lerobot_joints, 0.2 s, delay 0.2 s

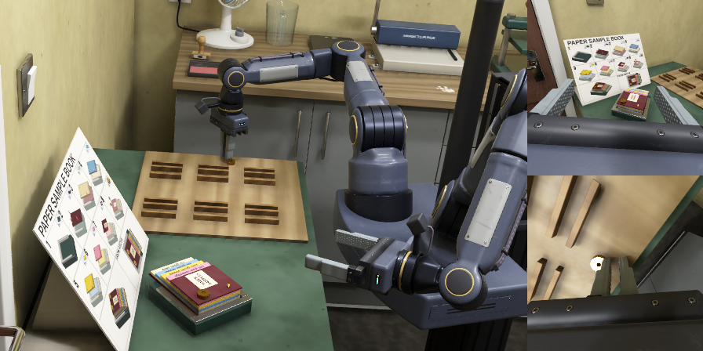R joints 101 62 89 98 -82 84 -21, 313 -540 30, 0 1 -100, 33 -95 -1, 11. L joints 52 11 0 116 72 84 33, 404 326 270, 69 -72 -7, -72 -68 -9, 110. Torso joints 535. Base. Camera 920 1366 966, -32 -84 -44, -95 31 9
{"right_j1.pos": 101.0, "right_j2.pos": 62.0, "right_j3.pos": 89.2, "right_j4.pos": 98.4, "right_j5.pos": -82.1, "right_j6.pos": 84.2, "right_j7.pos": -21.2, "right_grip.pos": 10, "left_j1.pos": 52.4, "left_j2.pos": 10.9, "left_j3.pos": -0.5, "left_j4.pos": 115.8, "left_j5.pos": 71.8, "left_j6.pos": 84.0, "left_j7.pos": 33.2, "left_grip.pos": 100, "t1.pos": 534.7, "forward.pos": 0.0, "left.pos": 0.0, "turn_left.pos": 0.0}

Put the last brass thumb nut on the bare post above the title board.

{"right_j1.pos": 102.2, "right_j2.pos": 59.2, "right_j3.pos": 92.6, "right_j4.pos": 101.3, "right_j5.pos": -79.3, "right_j6.pos": 86.3, "right_j7.pos": -18.5, "right_grip.pos": 46, "left_j1.pos": 52.3, "left_j2.pos": 10.9, "left_j3.pos": -0.5, "left_j4.pos": 115.8, "left_j5.pos": 71.8, "left_j6.pos": 84.0, "left_j7.pos": 33.3, "left_grip.pos": 100, "t1.pos": 534.7, "forward.pos": 0.1, "left.pos": 0.0, "turn_left.pos": 0.0}
